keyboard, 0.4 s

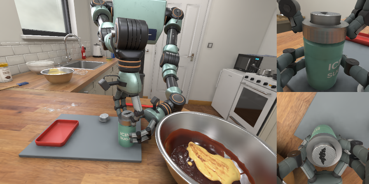R -20 223 334, 0 100 0, -59 0 81, 49, tips 0 -33 145, 12 33 146, -12 33 146. L -16 282 339, -81 18 -56, -57 0 82, 51, tips 0 34 145, 12 -34 146, -12 -34 146. Base. Camera 1249, 2 38 92, 100 -6 0

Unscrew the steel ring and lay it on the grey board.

R> q3 x14 L> r1 x15
